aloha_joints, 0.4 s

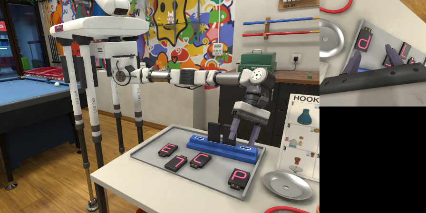R joints -32 88 78 45 72 91 25, 917 10 147, -2 -48 -88, -63 -67 39, 64. Torso joints 594. Base. Camera 1197 -616 477, -71 64 -30, 68 73 -4
[-0.553, 1.530, 1.365, 0.780, 1.250, 1.593, 0.443, 0.58, 0.594, 0.000, 0.000, 0.000]

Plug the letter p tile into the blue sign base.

[-0.487, 1.506, 1.387, 0.712, 1.333, 1.487, 0.773, 0.58, 0.594, 0.000, 0.000, 0.000]
